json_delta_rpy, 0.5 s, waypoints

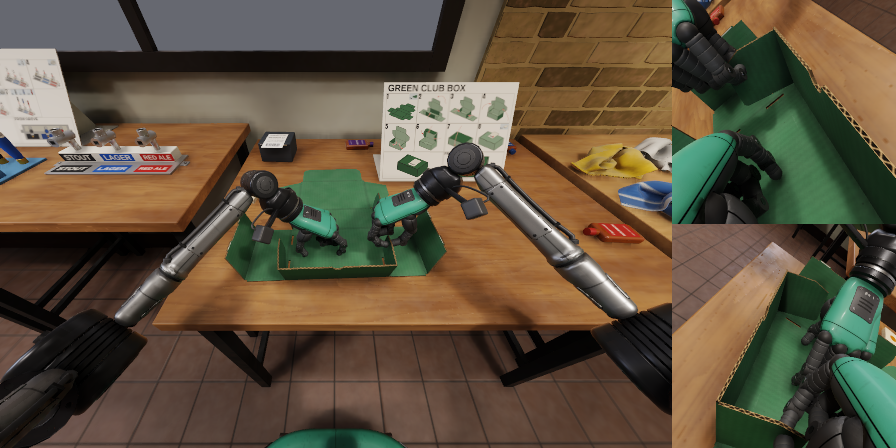R 495 -112 61, -7 1 -100, 4 100 1, 0, tips 17 37 106, 19 51 108, 6 45 62, -10 43 56, -22 42 51. L 514 32 13, 2 -1 -100, -5 100 -1, 44, tips 14 -7 119, 15 -88 120, 6 -44 75, -10 -40 66, -22 -39 60. Base. Head 0 32. Camera 180 -1 440, 71 0 -70, 0 -100 0

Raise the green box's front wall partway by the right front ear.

{"right": {"position": {"x": 2.8, "y": 0.0, "z": -2.1}, "rotation": {"roll": -0.2, "pitch": 0.0, "yaw": -0.3}, "thumb": {"thumb_x": 0.1, "thumb_y": -2.6, "thumb_z": 0.1}, "index": {"index_x": -0.1, "index_y": 2.2, "index_z": 0.0}, "middle": {"middle_x": 0.0, "middle_y": 0.0, "middle_z": -0.1}, "ring": {"ring_x": -0.3, "ring_y": -0.5, "ring_z": 0.2}, "little": {"little_x": 0.4, "little_y": 0.0, "little_z": 0.0}}, "left": {"position": {"x": -1.5, "y": 3.1, "z": -13.8}, "rotation": {"roll": 0.7, "pitch": 0.9, "yaw": -0.4}, "grip": 0.44, "thumb": {"thumb_x": 1.0, "thumb_y": -0.1, "thumb_z": 0.0}, "index": {"index_x": 2.0, "index_y": 5.0, "index_z": 2.0}, "middle": {"middle_x": 0.0, "middle_y": 0.4, "middle_z": -0.1}, "ring": {"ring_x": 0.0, "ring_y": 0.4, "ring_z": -0.1}, "little": {"little_x": 0.6, "little_y": 0.0, "little_z": 0.2}}, "base": {"forward": 0.0, "left": -0.1, "turn_left": 0.0}}
